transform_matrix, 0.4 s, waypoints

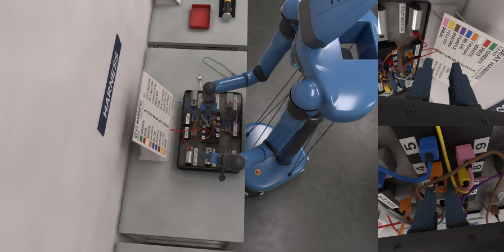R 469 55 153, 3 49 -87, -100 6 0, 17. L 482 333 352, 62 -38 -68, 76 8 65, 28. Base. Camera 480 887 1986, 5 -40 -91, -100 -2 -4
right matrix: -0.049 -0.998 0.026 0.469 -0.872 0.055 0.487 0.055 -0.487 0.001 -0.873 0.153; gripper: 0.017
left matrix: 0.194 0.756 0.625 0.482 0.922 0.076 -0.379 0.333 -0.334 0.650 -0.683 0.352; gripper: 0.028
base: 0.000 0.000 0.000

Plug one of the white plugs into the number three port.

right matrix: -0.048 -0.999 0.027 0.471 -0.872 0.055 0.486 0.062 -0.487 0.000 -0.874 0.152; gripper: 0.000
left matrix: 0.194 0.757 0.624 0.483 0.922 0.076 -0.379 0.333 -0.334 0.649 -0.683 0.352; gripper: 0.027
base: 0.000 0.000 0.001
